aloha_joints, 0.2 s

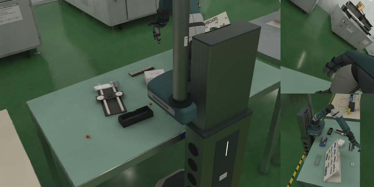R joints 21 38 100 5 1, 640 -210 142, 1 1 -100, 93 -38 0, 47, tips 15 16 125, 24 78 126, 7 78 126. Torso joints 662. Base. Camera -752 731 871, 72 -41 -56, -53 -85 -7
[0.374, 0.664, 1.749, 0.081, 0.019, 0.49, 0.015, 0.016, 0.125, 0.024, 0.078, 0.126, 0.007, 0.078, 0.126, 0.662, 0.000, 0.000, 0.000]

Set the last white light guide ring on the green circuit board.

[0.420, 0.699, 1.726, 0.070, 0.013, 0.49, 0.015, 0.016, 0.125, 0.024, 0.077, 0.126, 0.007, 0.078, 0.126, 0.662, 0.000, 0.000, 0.000]
